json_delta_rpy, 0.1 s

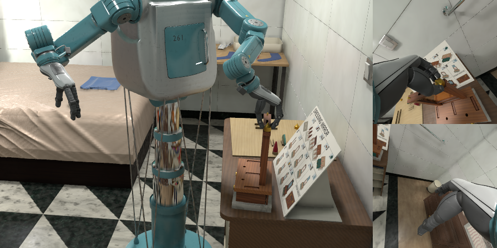R 189 -541 395, -1 1 -100, 100 -1 -1, 96, tips 15 -12 123, 21 106 124, 4 106 125. L 519 1 309, 2 3 -100, -60 -80 -3, 20, tips 15 -28 125, 24 -63 126, 7 -63 126. Base. Camera 1310 -1065 832, -69 62 -38, 66 75 1

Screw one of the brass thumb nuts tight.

{"left": {"position": {"x": -0.1, "y": -0.7, "z": -0.7}, "rotation": {"roll": 0.0, "pitch": 0.0, "yaw": -2.8}, "grip": 0.04, "thumb": {"thumb_x": 0.1, "thumb_y": -4.5, "thumb_z": -1.0}, "index": {"index_x": -0.9, "index_y": 1.1, "index_z": -0.8}, "middle": {"middle_x": 0.1, "middle_y": 1.5, "middle_z": -0.8}}}
